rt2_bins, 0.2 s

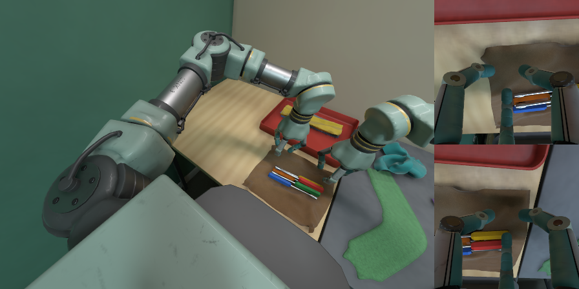R 506 -88 42, 0 0 -100, -46 -89 0, 40, tips 0 -28 147, 24 14 146, -24 14 147. L 507 76 43, 0 0 -100, 45 -89 1, 40, tips 0 28 146, 25 -14 146, -24 -14 146. Base. Camera 86 49 480, 49 41 -77, 64 -77 0

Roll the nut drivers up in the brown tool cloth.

0 120 126 135 128 128 136 182 128 128 128 128 128 128 128 128 128 118 131 135 128 128 120 183 128 128 128 128 128 128 128 128 128 128 128 128
